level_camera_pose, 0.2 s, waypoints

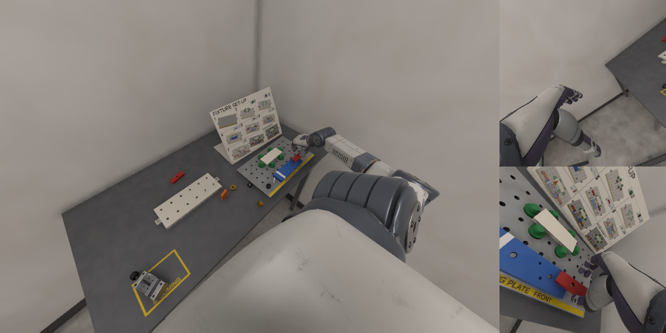R 267 633 631, 22 96 18, -63 0 78, 44, tips 15 18 125, 24 77 125, 6 76 125, -10 40 66, -21 39 60. L -561 236 -238, 0 100 0, 71 0 -71, 96, tips 15 12 123, 21 -106 124, 4 -106 125, -13 -107 122, -28 -104 102. Base. Head -45 50. Camera 720, 0 77 64, 100 0 0
R567658408522596518437500578044t500500500i500500500m500500500r500500500l500500500 L360559191500600500571500429096t500500500i500500500m500500500r500500500l500500500 B500500500 E500500

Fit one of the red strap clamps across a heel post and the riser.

R565659406528593522439500579044l500500499 E501500
